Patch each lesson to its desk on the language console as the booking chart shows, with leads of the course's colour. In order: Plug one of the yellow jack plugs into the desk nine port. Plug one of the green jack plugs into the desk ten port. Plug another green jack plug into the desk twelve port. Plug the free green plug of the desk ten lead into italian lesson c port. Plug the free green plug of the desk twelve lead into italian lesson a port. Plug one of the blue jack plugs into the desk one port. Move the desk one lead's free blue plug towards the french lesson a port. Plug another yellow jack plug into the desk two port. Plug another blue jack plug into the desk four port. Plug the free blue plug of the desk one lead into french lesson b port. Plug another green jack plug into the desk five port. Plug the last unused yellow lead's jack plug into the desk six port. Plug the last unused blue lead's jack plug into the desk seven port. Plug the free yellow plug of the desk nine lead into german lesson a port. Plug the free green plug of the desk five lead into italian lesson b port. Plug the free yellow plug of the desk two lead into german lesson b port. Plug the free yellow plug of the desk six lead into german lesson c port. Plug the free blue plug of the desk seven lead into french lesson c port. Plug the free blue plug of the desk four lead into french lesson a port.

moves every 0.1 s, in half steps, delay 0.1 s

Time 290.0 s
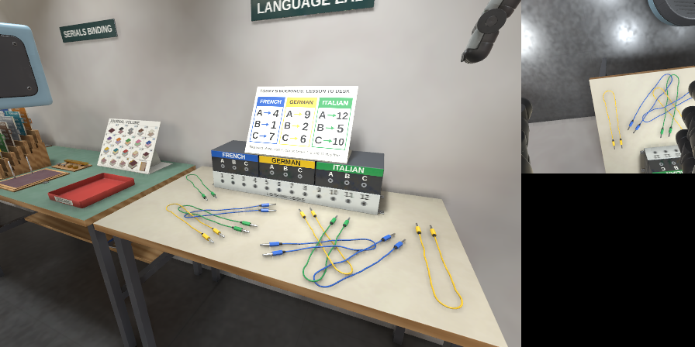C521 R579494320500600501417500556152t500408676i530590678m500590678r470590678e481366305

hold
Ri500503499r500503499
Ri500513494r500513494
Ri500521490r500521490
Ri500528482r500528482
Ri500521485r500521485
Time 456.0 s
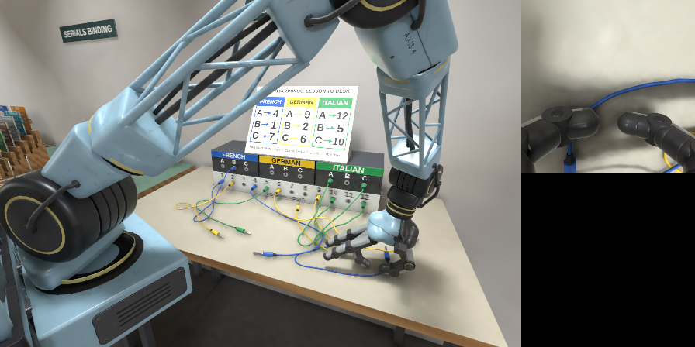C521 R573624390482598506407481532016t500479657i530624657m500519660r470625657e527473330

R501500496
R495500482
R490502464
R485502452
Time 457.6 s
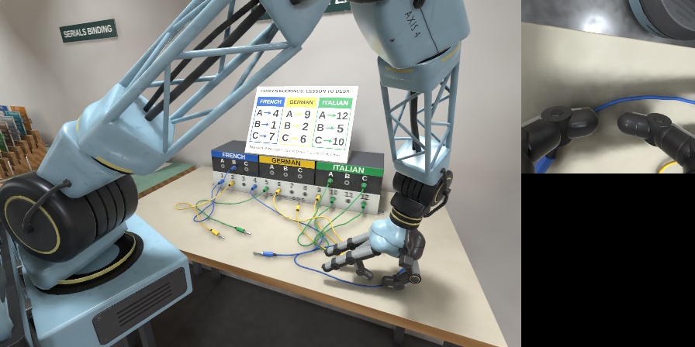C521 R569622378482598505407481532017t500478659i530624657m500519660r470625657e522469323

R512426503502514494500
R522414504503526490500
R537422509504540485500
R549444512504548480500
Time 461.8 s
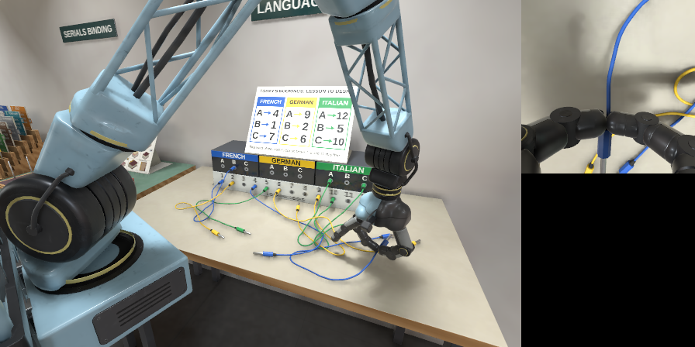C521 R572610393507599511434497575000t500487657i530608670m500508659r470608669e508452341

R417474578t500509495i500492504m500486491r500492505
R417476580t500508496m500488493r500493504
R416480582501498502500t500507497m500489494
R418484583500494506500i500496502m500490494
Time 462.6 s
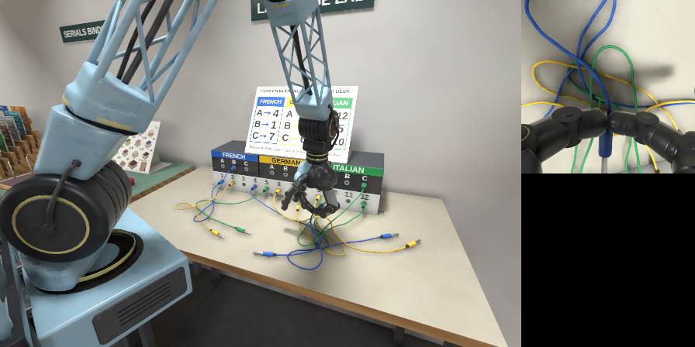C521 R537601428502599511430493571000t500487658i530595677m500508660r470597676e494443360

R432504593501480517500t500510494m500483490
R437512594502476521500t500509495m500486491r500498501
R447522597502474523500t500510494m500483490
R465536598499472525500t500512493m500481488e567576563
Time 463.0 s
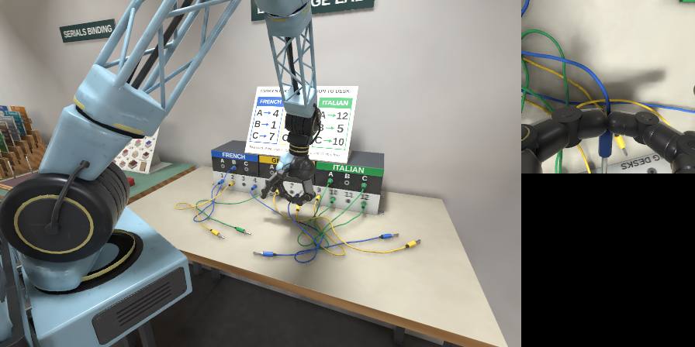C521 R521601448488599511421484559000t500488658i530594677m500508660r470595676e500449367

R481548596499470525500t500511493i500499500m500482488r500499500e559584586
R501554584498474522500t500510494m500484490e556590581
R516550567499480518500t500508496i500498500m500487493r500498500e555588562
R522536548499488510500t500509495i500500499m500485491r500499500e541570539
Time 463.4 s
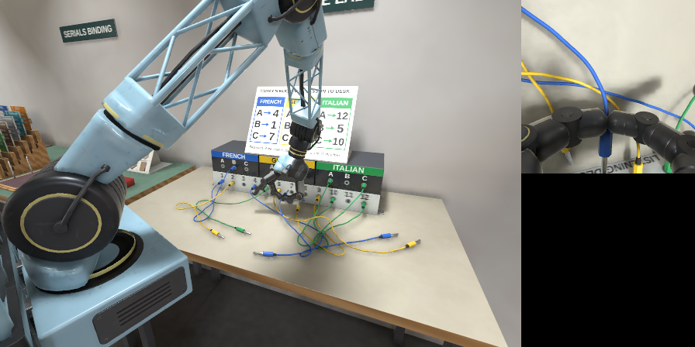C521 R516611468469595505414470542000t500488658i530593677m500508660r470594677e513466383

R519524537501494504500i500500499m500486492e522544525
R509510519i500501500m500485490r500501500e509520513
Rt500507496m500488493
hold
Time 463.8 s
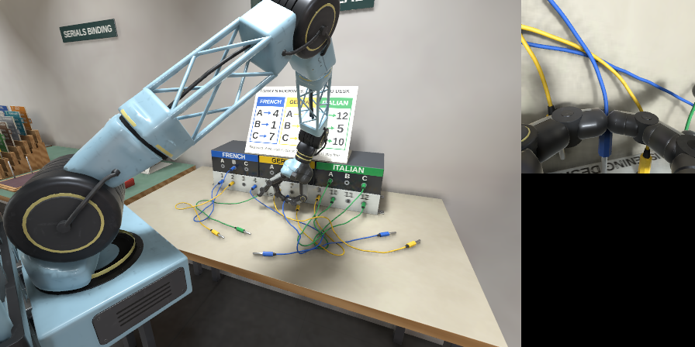C521 R520616476464593502414465537000t500488658i530593676m500508661r470593677e519477389

hold
Rr500501500
R500500500
R503500505
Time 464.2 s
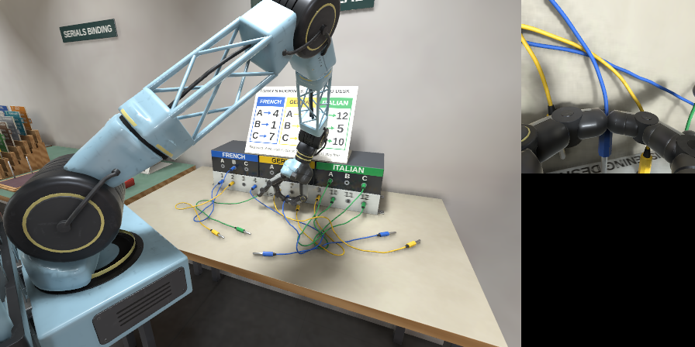C521 R520616476464593503414466537000t500487658i530593677m500508661r470594677e519477389

R506500514501504498500
R510504522
R509506527
R508504521505500497500
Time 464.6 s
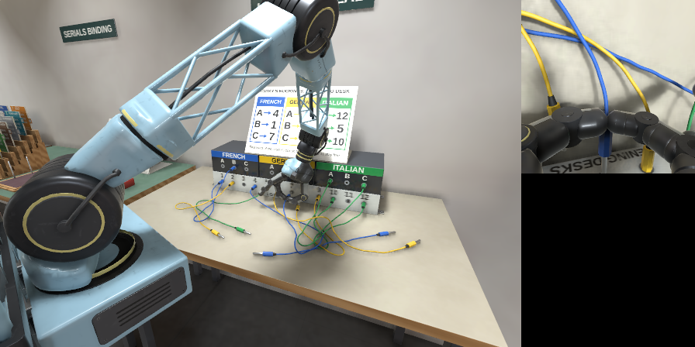C521 R521617479465594504414466539000t500487658i530593677m500508661r470595677e519478391

R506494508517500492500
R504486499526500489500t500508495i500501499m500487492
R502488499531500488500t500510494m500485490
R502494501526500491500t500512493m500483489
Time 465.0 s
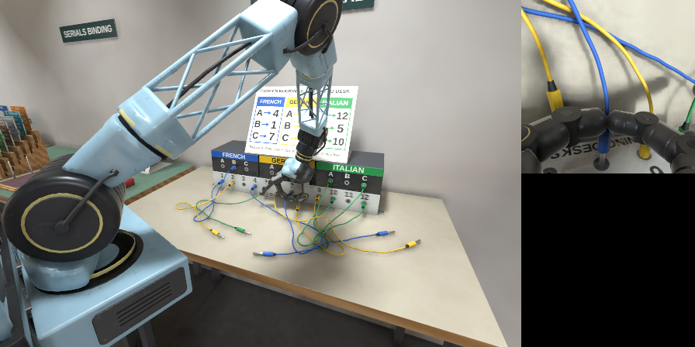C521 R523616481470594516412467534000t500487659i530594677m500508661r470595677e519476387

R503496503t500513492i500501500m500480487
R505496506t500515490m500478485
Rt500516489m500476483
R503496505
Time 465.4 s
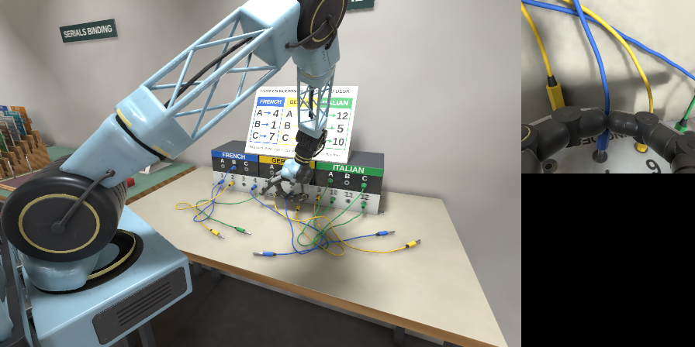C521 R523616482473593523411466532000t500487659i530595676m500508661r470595677e520474382

hold
hold
R508496515
R513496527
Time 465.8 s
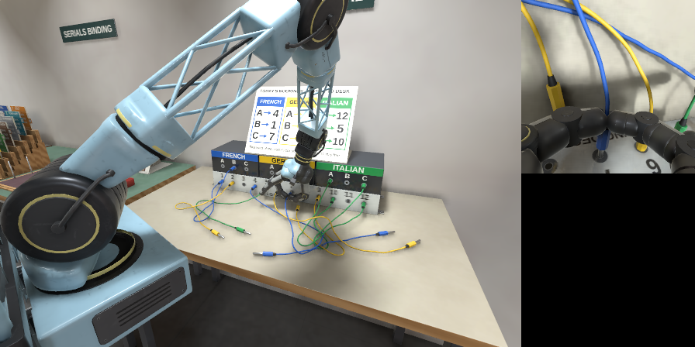C521 R523616482473593523411466532000t500487659i530595676m500508661r470595677e520474382

R514498531
R515496534
R511496526
hold
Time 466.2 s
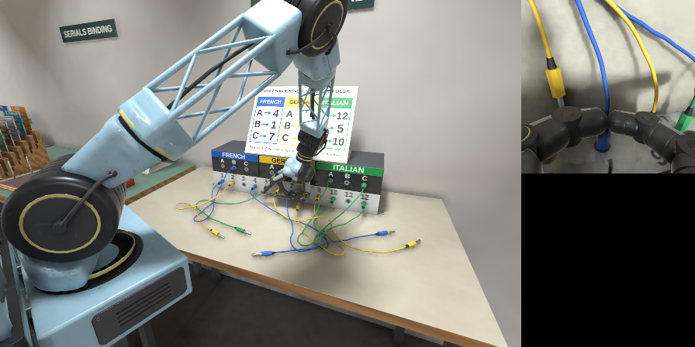C521 R525616486472593523411466532000t500487659i530595676m500509661r470595677e521476385

hold
R503494505
R499494496
R499494496
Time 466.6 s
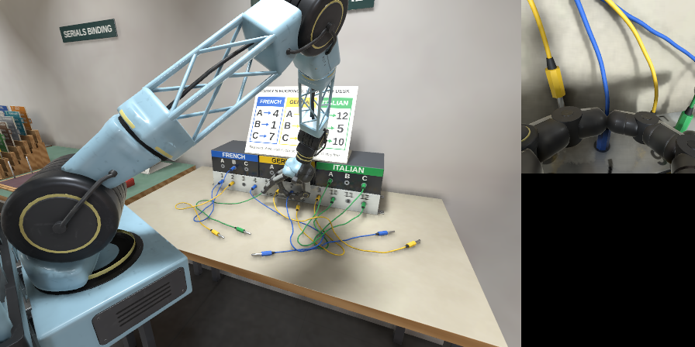C521 R525616486473593524411466532000t500487659i530595676m500508661r470595677e521476384

R499496496
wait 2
R499496498t500515490i500503499m500478485r500503498
R501496498t500506494i500514492m500490491r500514492
R499496496t500496498i500521488m500505497r500520489
R497492489t500492500i500521487m500510499r500525483
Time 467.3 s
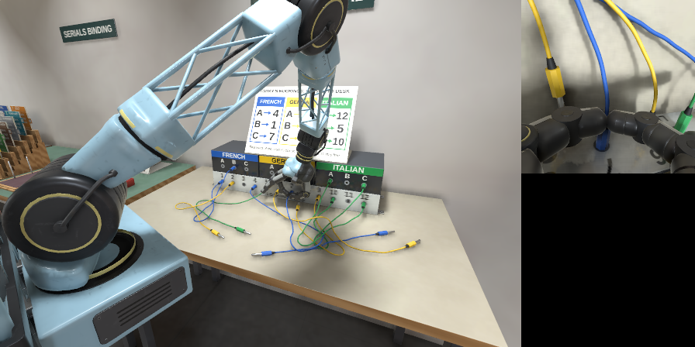C521 R525616486473593524411466532000t500487660i530598675m500508661r470598675e521476384

R498476472501500498500t500492500i500518487m500512500r500517488
R498458456502498494500t500494499i500511491m500509501r500510491
R504434441503494482500t500497499m500503501r500508493e472436430
R512420435502488471500t500500499r500505496e467430413
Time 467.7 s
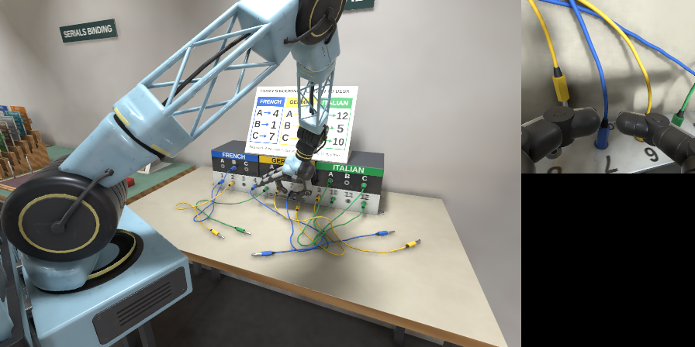C521 R524611480475594524410468531016t500480659i530622660m500519660r470620661e518470379

R529428450503486468500r500505496e458436436
R537456473504488472500r500501499e458452473
R528496498503492484500e480482503
R515522506e505508518
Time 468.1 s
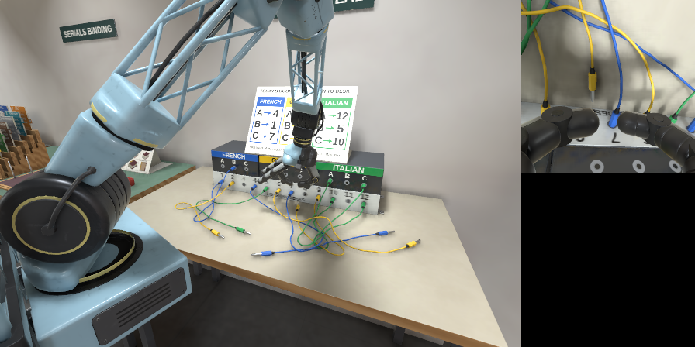C521 R530597470493596526403487522016t500479658i530624657m500519660r470625657e510457366

R507524506r500502498e508512515
Rr500502498e503504505
hold
hold
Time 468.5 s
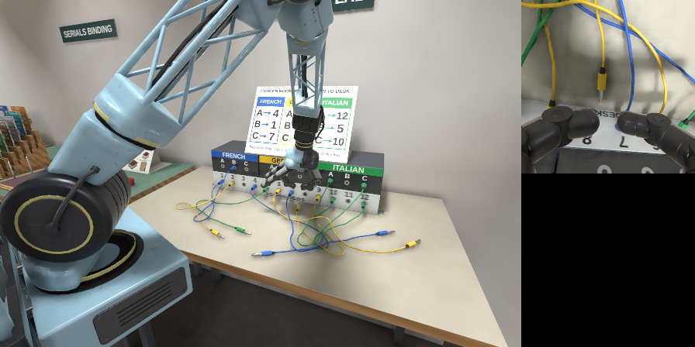C521 R532601471495596526403489520016t500479658i530624657m500519660r470623659e511458368

Rr500503497
hold
R500508500
R500526500
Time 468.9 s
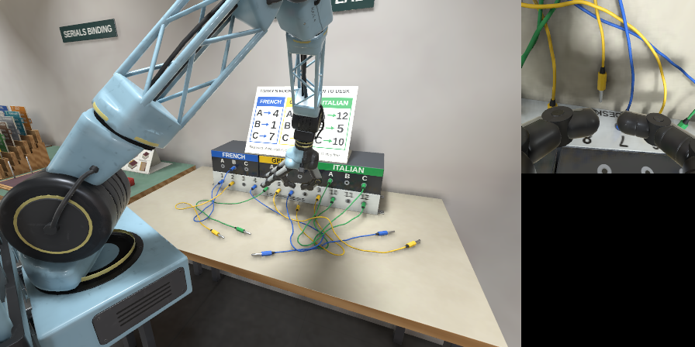C521 R532600471495596526403490521016t500479658i530624657m500519660r470622659e511458368

R500542500500502500500
R499552498
R499558498501502498500
R499558498501504498500
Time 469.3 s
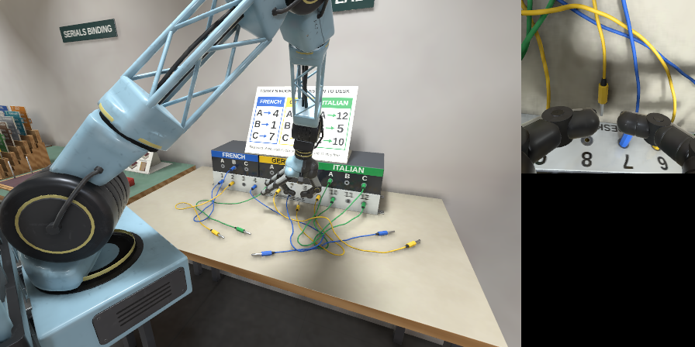C521 R532610471495597526403490522016t500479658i530624657m500519660r470622659e513462372

R498554499
R500546500
R500538500
R501528498
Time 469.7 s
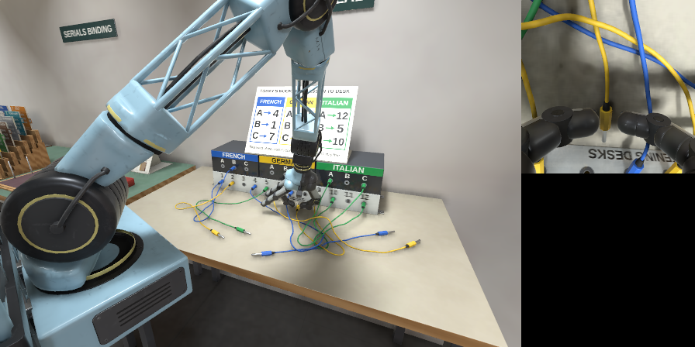C521 R532621471496596526403490523016t500479658i530624657m500519660r470622659e516467377

R501518498
R500512500
Rm500500499
hold
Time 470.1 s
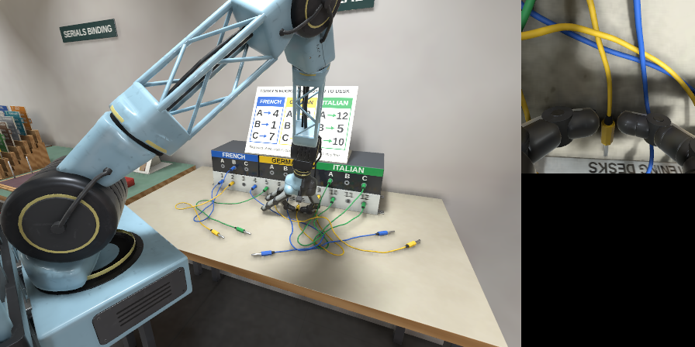C521 R532625470496596526403490523016t500480658i530624657m500519660r470622659e517469380

Rt500499500
R500502500
hold
Rt500502501m500498501r500502498
R498502499t500504501m500496501
hold
Rt500504500m500495500
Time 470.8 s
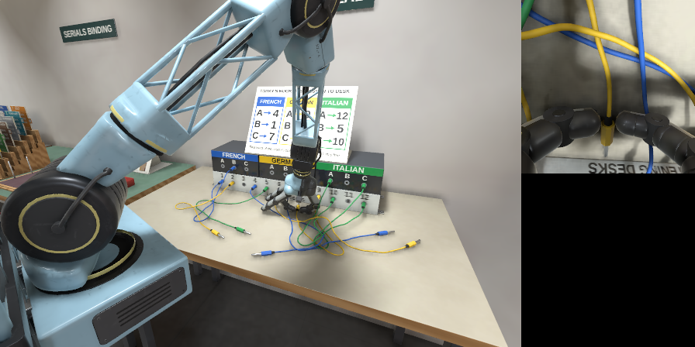C521 R532625470497596526403490523012t500481658i530624657m500516660r470622660e517469380

Rt500504500m500495499
R498502499m500495499
Rt500503500m500495500
R498500499t500502498i500499501m500494497r500502498
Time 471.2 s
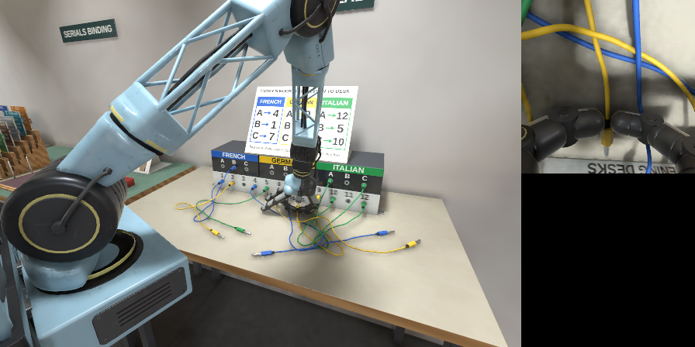C521 R532625470497596526403490523004t500485658i530624657m500512660r470621660e517469380

R500496500t500508495i500495504m500485491r500499501
R500490500t500513492i500493506m500479486r500495504
R499480498t500510495i500493506m500484491r500492506
R493464490499500502500t500507497i500492506m500491496r500491507
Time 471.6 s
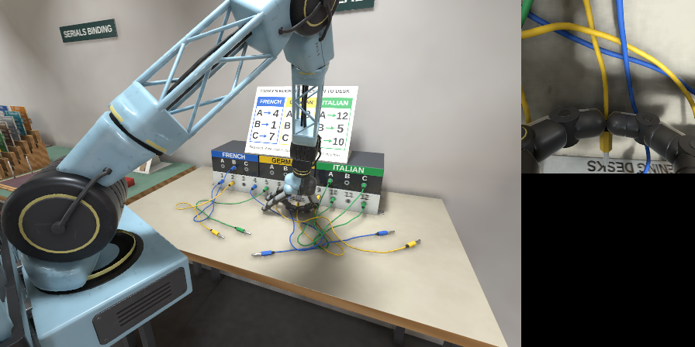C521 R531624470497597526403490523000t500486657i530620661m500508658r470618663e517469380

R482448476497500503500t500504498i500492506m500494498r500492506
R465438457494502507500t500503499m500496499r500495503
R446436443491504510500i500496503r500502498
R431442436490504512500i500499500r500506495
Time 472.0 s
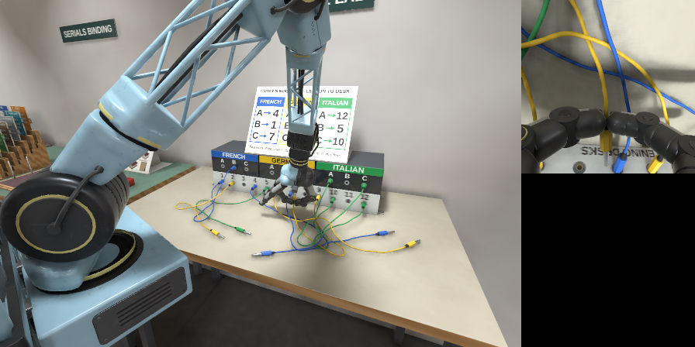C521 R526612463494597523404488525000t500486658i530612668m500509660r470608670e513461373

R420448444487504515500t500504498i500501499r500510493
R411452462486504519500i500503498r500510492
R409456491483504522500i500504497r500509493
R418462531483506524500m500495497
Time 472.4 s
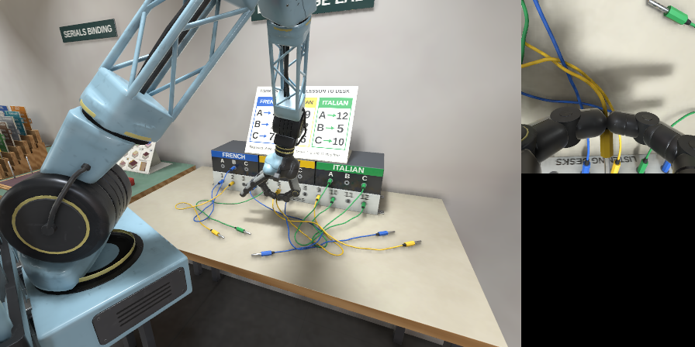C521 R508601453484598516406480529000t500487658i530613667m500509660r470614666e504451364

R436470569483506524500t500504498m500494497
R466480596486506521500m500493496
R490492605489504518500t500505498i500499501m500492496r500503497
R506502595492502514500
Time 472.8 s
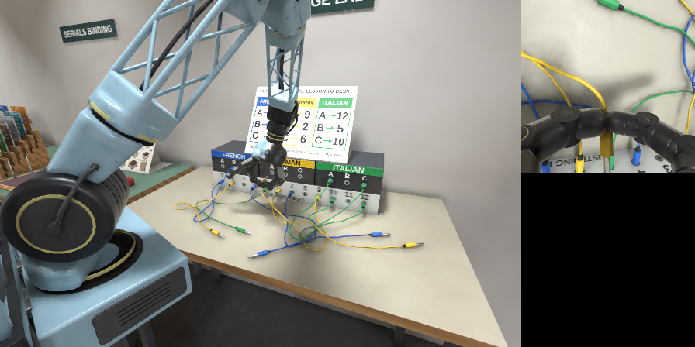C521 R497595468470595506412470536000t500487658i530614665m500509660r470615665e506455373

R513510579495502509500t500506497i500497502m500491495r500503498
R515510556t500507496i500497502m500490494r500503497
R512508537i500496502m500489493r500503498
R506504516i500494504r500500499
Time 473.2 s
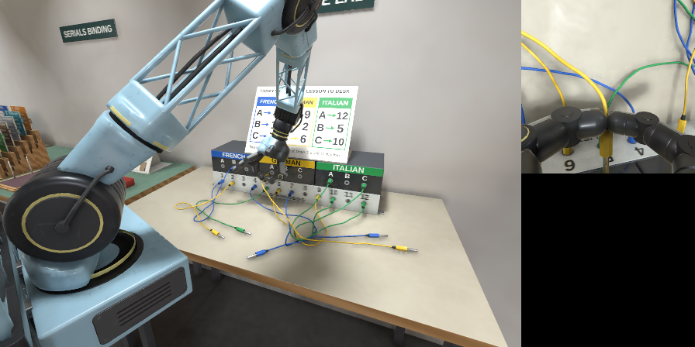C521 R500597483465594503414466538000t500487658i530611667m500509660r470614666e512466386

Ri500492505r500498501
R500500500i500492505r500497502
Ri500492505r500499501
Ri500493503r500501499
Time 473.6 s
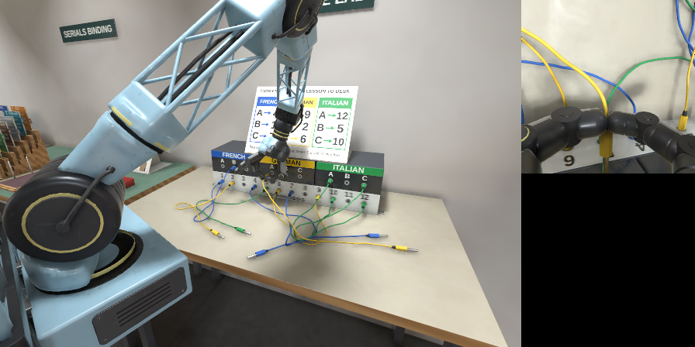C521 R500597485465594503414466538000t500487658i530603672m500509660r470607671e512468387

R501500502499504502500
R502502507498506501500
R504502509498506501500i500497501r500502498
R502502513498506501500
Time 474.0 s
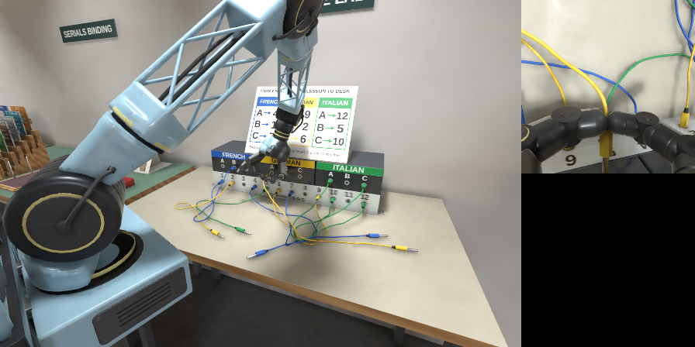C521 R500598486464593503415466540000t500487658i530597675m500509660r470604673e513468388

R504506516
R505508518502500499500
R505498512515498492500
R506486502527496487500
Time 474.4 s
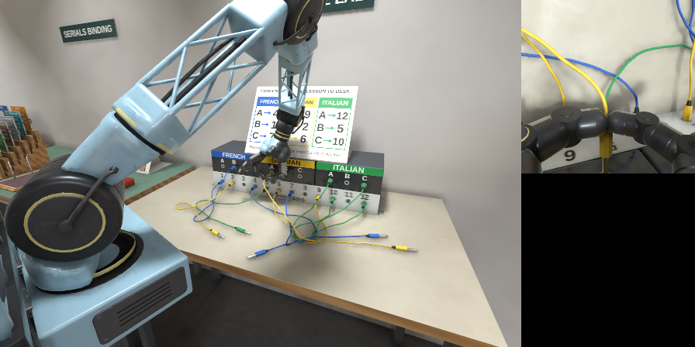C521 R501599489465593505416466541000t500487658i530595676m500508660r470602674e513470390

R502486494533496487500t500508495m500487492
R502492499530496490500t500510494m500485490
R505496506516498494500t500511493m500483489
R504496509507500498500t500513492m500480487
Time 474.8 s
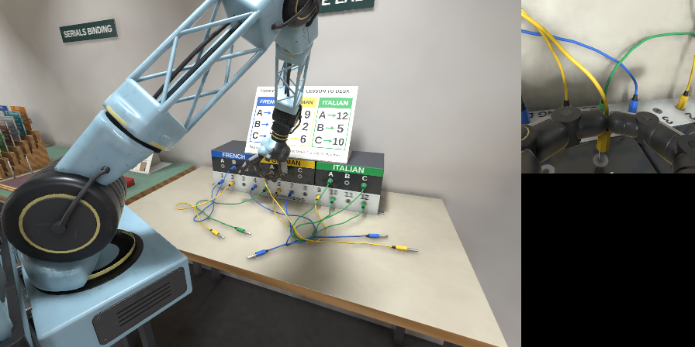C521 R502597490472593523412466532000t500487659i530595676m500508660r470602674e512464381

R502498509t500514490m500478485
Rt500515490m500477484
Rt500516490
hold
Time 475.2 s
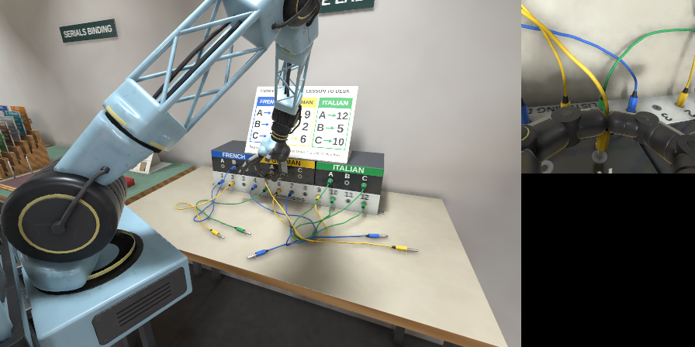C521 R502597490473593524412466532000t500487659i530595676m500508660r470602674e512464381

R505498506
R508498515
R511498526
R512498531
